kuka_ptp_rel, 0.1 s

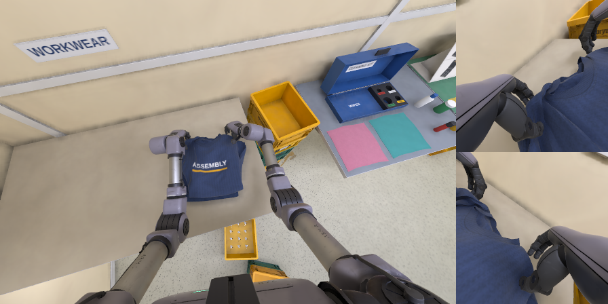R joints 26 -2 57 -155 51 152, 613 -63 56, -2 18 -98, 93 37 4, 44, tips 16 16 124, 23 73 125, 5 76 125, -13 75 122, -34 76 110. L joints 20 -6 80 6 -65 -7, 586 180 70, -5 -13 -99, -99 16 3, 44, tips 16 -20 124, 23 -78 125, 5 -80 125, -14 -78 122, -35 -78 110. Torso joints 627. Base. Camera 216 -7 834, 36 -4 -93, -11 -99 0

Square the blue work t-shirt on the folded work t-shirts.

R: PTP_REL {A1 -0.05, A2 0.02, A3 0.07, A4 0.00, A5 0.03, A6 0.01}
R: GRIP(41.6)
R: SET_thumb({thumb_x -0.9, thumb_y -7.6, thumb_z 1.7})
R: SET_index({index_x -0.2, index_y 4.7, index_z 0.8})
R: SET_middle({middle_x 0.0, middle_y 2.5, middle_z 0.7})
R: SET_ring({ring_x 0.1, ring_y 2.4, ring_z 0.0})
R: SET_little({little_x 0.2, little_y 2.3, little_z 0.0})
L: PTP_REL {A1 -0.04, A2 -0.02, A3 -0.03, A4 -0.01, A5 0.06, A6 -0.01}
L: GRIP(52.6)
L: SET_thumb({thumb_x -0.7, thumb_y 1.0, thumb_z -0.2})
